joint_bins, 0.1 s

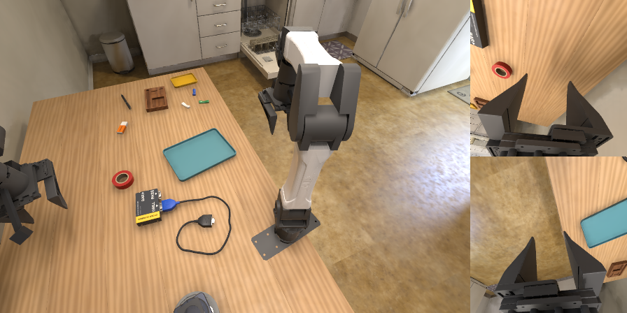R joints -30 4 93 82 85 -16, 280 -425 152, 7 7 -100, 24 97 8, 54. L joints 13 7 98 62 87 9, 366 214 116, 21 -11 -97, 7 99 -10, 75. Camera -94 -40 641, 55 -33 -76, -51 -86 0

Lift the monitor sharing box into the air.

139 128 132 125 122 154 184 146 118 144 112 135 141 255
